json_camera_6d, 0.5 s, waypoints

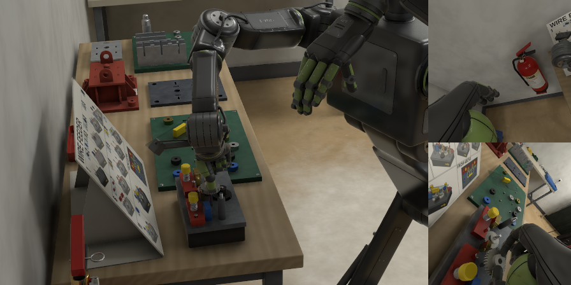R -4 98 1509, 18 86 47, -7 -46 88, 7, tips 18 31 106, 18 62 108, 7 45 63, -10 43 56, -22 42 51. L 189 -81 1166, 4 88 48, 85 -28 45, 96, tips 15 12 123, 21 -106 124, 4 -106 125, -13 -107 122, -28 -104 102. Base. Camera 1766, -4 -88 -47
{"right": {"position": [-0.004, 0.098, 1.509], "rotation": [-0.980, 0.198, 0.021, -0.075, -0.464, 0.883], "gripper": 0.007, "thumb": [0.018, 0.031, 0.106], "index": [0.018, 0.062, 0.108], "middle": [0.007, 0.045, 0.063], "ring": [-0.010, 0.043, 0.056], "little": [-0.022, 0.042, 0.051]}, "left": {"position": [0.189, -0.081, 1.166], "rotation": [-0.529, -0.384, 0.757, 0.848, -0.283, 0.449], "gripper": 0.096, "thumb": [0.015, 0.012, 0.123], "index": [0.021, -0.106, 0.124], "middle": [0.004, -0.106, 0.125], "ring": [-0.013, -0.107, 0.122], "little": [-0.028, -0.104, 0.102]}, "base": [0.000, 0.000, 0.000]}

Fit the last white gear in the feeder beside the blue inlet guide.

{"right": {"position": [-0.004, 0.113, 1.517], "rotation": [-0.981, 0.191, 0.018, -0.074, -0.463, 0.883], "gripper": 0.000, "thumb": [0.018, 0.036, 0.104], "index": [0.019, 0.055, 0.104], "middle": [0.007, 0.045, 0.063], "ring": [-0.010, 0.044, 0.056], "little": [-0.021, 0.042, 0.051]}, "left": {"position": [0.189, -0.081, 1.166], "rotation": [-0.529, -0.384, 0.757, 0.848, -0.283, 0.449], "gripper": 0.096, "thumb": [0.015, 0.012, 0.123], "index": [0.021, -0.106, 0.124], "middle": [0.004, -0.106, 0.125], "ring": [-0.013, -0.107, 0.122], "little": [-0.028, -0.104, 0.102]}, "base": [0.000, 0.000, 0.000]}
